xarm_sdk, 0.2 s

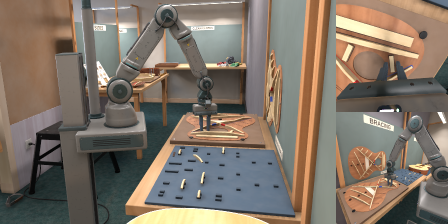R 459 17 39, 0 0 -100, -100 -3 0, 22. Base. Camera 134 -1399 482, 10 97 -24, 99 -11 -3
arm.set_servo_cartesian([458.6, 17.4, 38.7, 179.9, 0.2, -88.1])
arm.set_gripper_position(171)
base.move(0.0, 0.0, 0.0)

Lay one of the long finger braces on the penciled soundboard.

arm.set_servo_cartesian([457.6, 11.5, 66.6, 179.9, 0.2, -88.6])
